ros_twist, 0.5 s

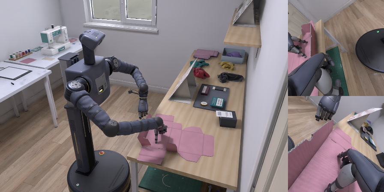R 523 11 13, -1 1 -100, -7 100 1, 72, tips 15 -12 123, 15 105 124, 6 44 74, -10 40 66, -21 39 60. L 322 200 16, -6 20 -98, -27 94 21, 28, tips 16 -17 107, 16 -77 107, 6 -44 75, -10 -40 66, -22 -39 60. Base. Camera 906 -1247 1085, -31 81 -50, 93 36 -1

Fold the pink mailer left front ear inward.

right_twist: {linear: {x: -0.001, y: 0.000, z: -0.030}, angular: {x: 0.00, y: 0.00, z: 0.00}}
right_gripper: {position: 0.070}
right_thumb: {thumb_x: -0.002, thumb_y: 0.001, thumb_z: 0.000}
right_index: {index_x: 0.001, index_y: 0.002, index_z: -0.002}
right_middle: {middle_x: 0.000, middle_y: 0.000, middle_z: 0.000}
right_ring: {ring_x: 0.000, ring_y: 0.000, ring_z: 0.000}
right_little: {little_x: 0.000, little_y: 0.000, little_z: 0.000}
left_twist: {linear: {x: 0.000, y: 0.000, z: 0.000}, angular: {x: 0.00, y: 0.00, z: 0.00}}
left_gripper: {position: 0.029}
left_thumb: {thumb_x: 0.000, thumb_y: 0.000, thumb_z: 0.000}
left_index: {index_x: 0.000, index_y: 0.000, index_z: 0.000}
left_middle: {middle_x: 0.000, middle_y: 0.000, middle_z: 0.000}
left_ring: {ring_x: 0.000, ring_y: 0.000, ring_z: 0.000}
left_little: {little_x: 0.000, little_y: 0.000, little_z: 0.000}
cmd_vel: {linear: {x: 0.000, y: 0.000}, angular: {z: 0.000}}
